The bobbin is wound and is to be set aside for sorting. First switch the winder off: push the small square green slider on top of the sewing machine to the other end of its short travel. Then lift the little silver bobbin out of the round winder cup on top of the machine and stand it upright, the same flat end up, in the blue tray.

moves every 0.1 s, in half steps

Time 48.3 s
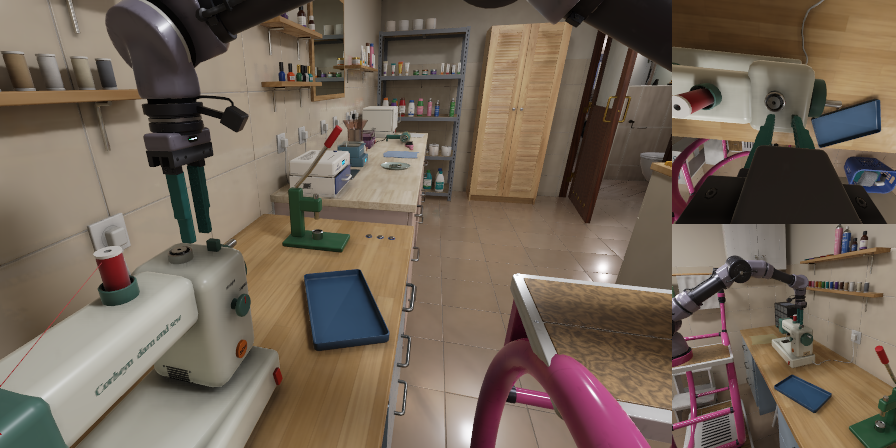C522 R447551361500600500525500597026e541467354

R471502482
R484502489
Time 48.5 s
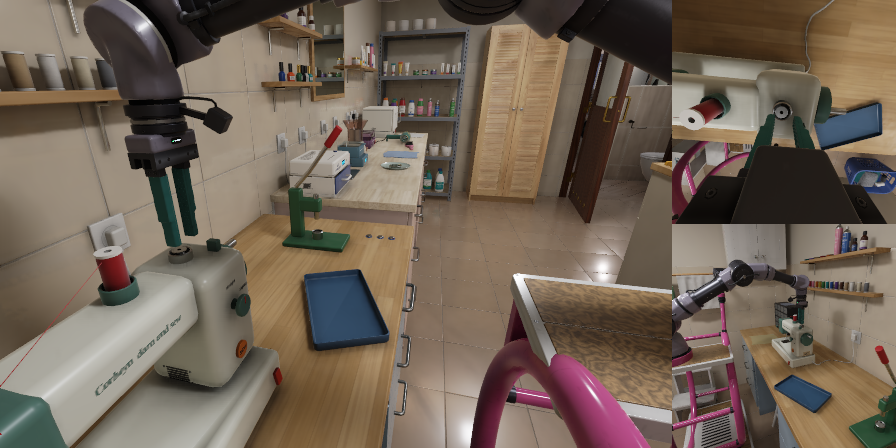C522 R443552359501600500525500597026e538471352

R495500495
hold
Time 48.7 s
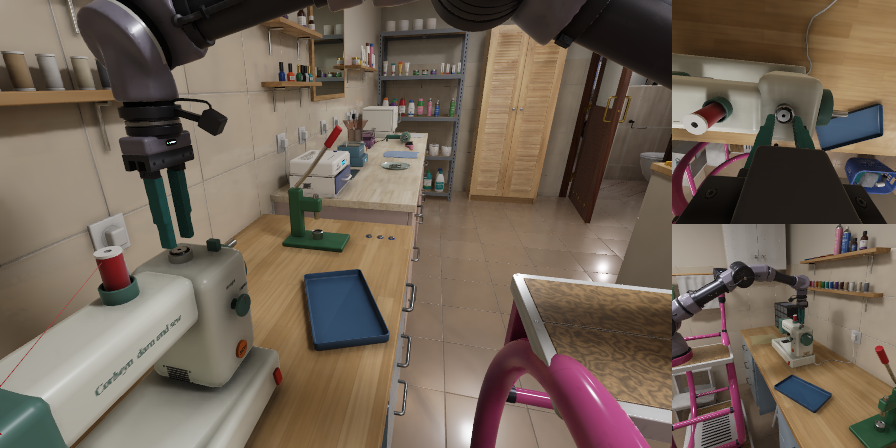C522 R442552359500600500525500597026e538472352

hold
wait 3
R500508498
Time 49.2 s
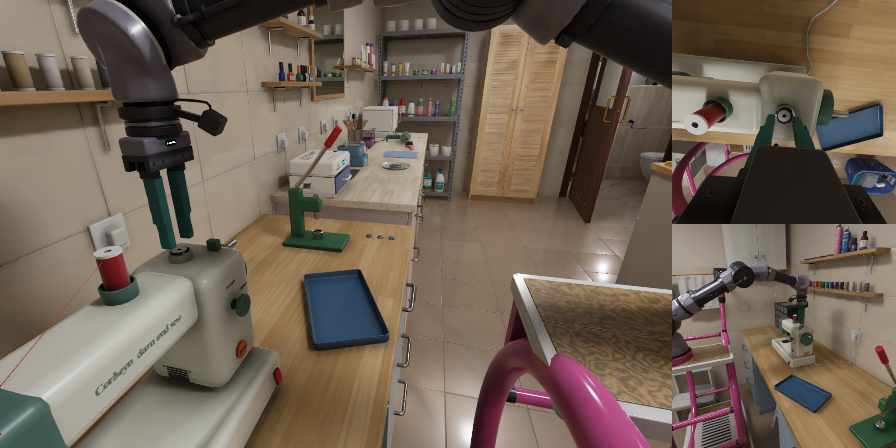C522 R442552359500600500525500597026e538472352

R500518498
R500516498
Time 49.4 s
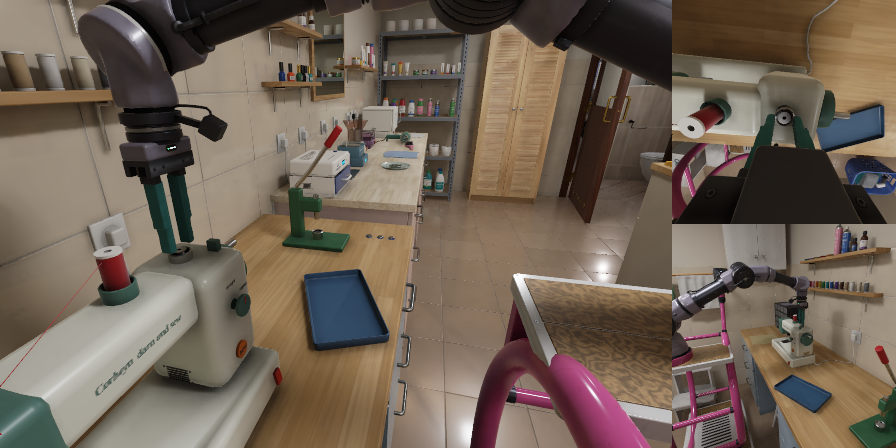C522 R442554359500600500525500597026e537473352

R500508498
hold
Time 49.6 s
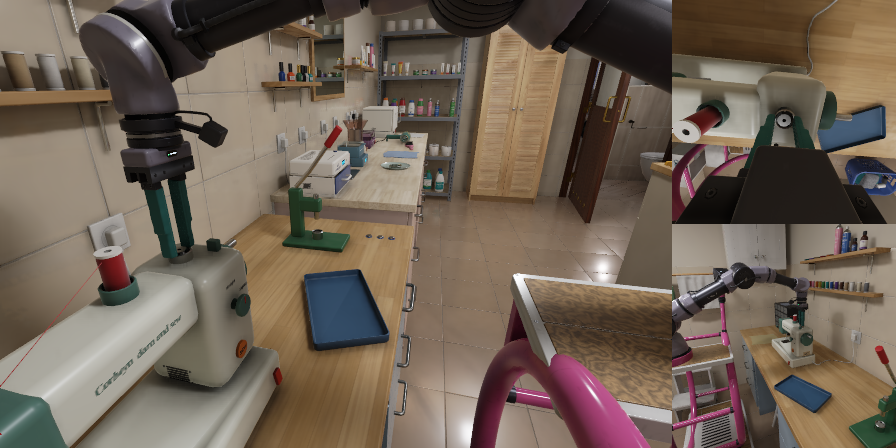C522 R442555359500600500525500597026e537473352

R502498498
R502496498500500500494
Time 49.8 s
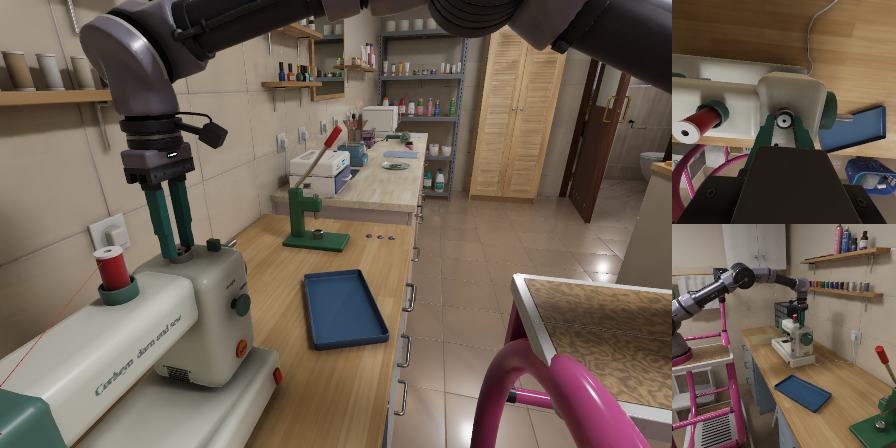C522 R442556359500600500525500597026e537473352

hold
R502498498
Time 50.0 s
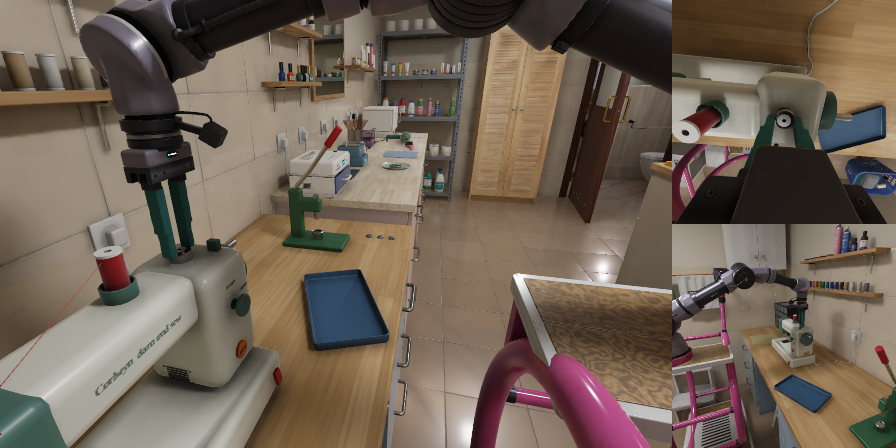C522 R442555359500600500525500597026e537473352

hold
R502498498500500500494
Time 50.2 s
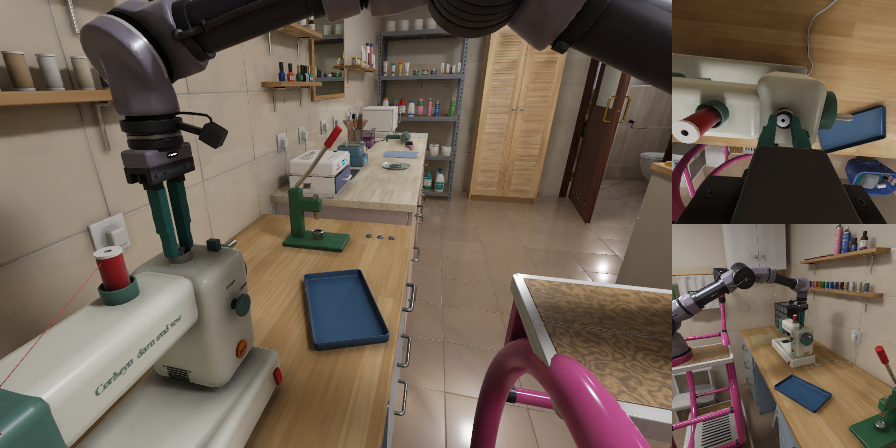C522 R442556359500600500525500597020e537473352

hold
R502496498500500502494
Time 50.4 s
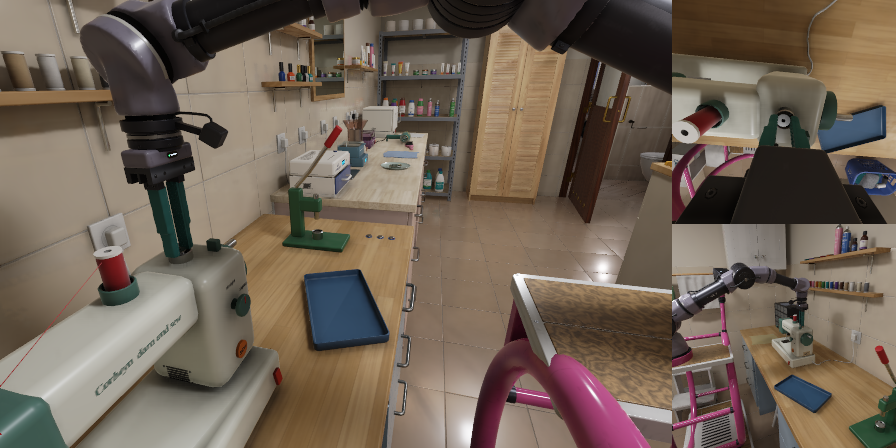C522 R442556359501600500525500597018e537473352

hold
hold
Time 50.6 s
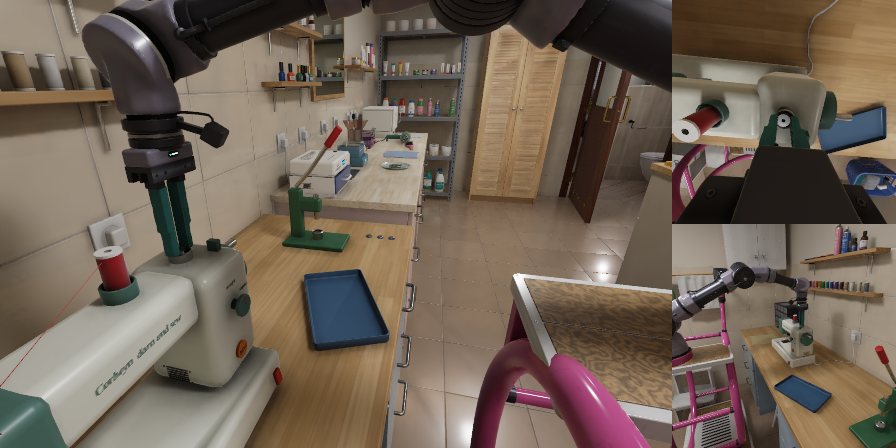C522 R442555359500600500525500597018e537473352

hold
R502484498
